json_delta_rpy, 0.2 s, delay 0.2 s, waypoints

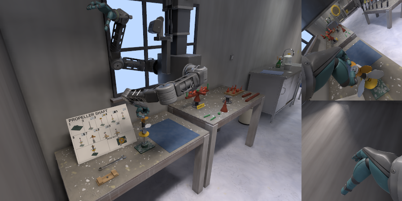R 566 4 936, 70 42 -57, 56 18 81, 96, tips 15 -12 123, 21 106 124, 4 106 125, -13 107 122. L 313 -27 275, 1 -1 -100, 99 -11 1, 12, tips 18 -27 106, 17 -67 108, 6 -43 73, -10 -40 65. Base. Camera 920 897 851, -55 -75 -37, -80 60 -3

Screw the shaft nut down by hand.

{"right": {"position": {"x": 0.1, "y": -0.1, "z": -0.4}, "rotation": {"roll": -0.2, "pitch": 0.2, "yaw": 0.0}}, "left": {"position": {"x": 2.8, "y": 0.4, "z": 2.0}, "rotation": {"roll": 0.1, "pitch": 0.7, "yaw": 52.6}, "thumb": {"thumb_x": 0.0, "thumb_y": -0.1, "thumb_z": 0.0}, "index": {"index_x": -0.5, "index_y": -0.8, "index_z": -0.1}, "middle": {"middle_x": -0.1, "middle_y": -0.1, "middle_z": 0.2}, "ring": {"ring_x": 0.0, "ring_y": 0.0, "ring_z": 0.7}}, "base": {"forward": -0.6, "left": 0.0, "turn_left": 0.0}}
